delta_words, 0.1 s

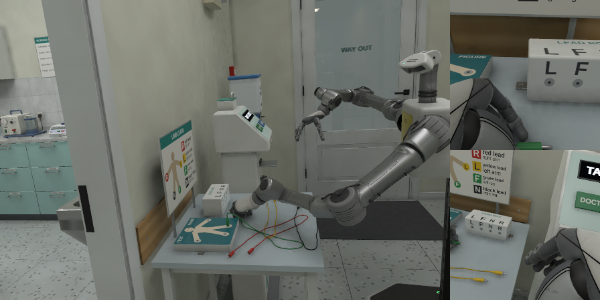R 394 376 1716, -13 91 -40, -95 0 30, 104, tips 9 -10 133, 25 112 135, 6 113 135, -11 113 131. L 21 648 1463, -7 82 57, 99 0 13, 7, tips 17 -34 122, 18 -67 124, 7 -47 80, -11 -43 71. Base. Camera 652, -2 23 97, 100 8 0

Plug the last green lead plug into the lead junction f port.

R right 0 tipaway 0t500500500i500500500m500500500 L down 1 tipaway 0 close 6t500496500i500505500m500500500r500500500 B500500500
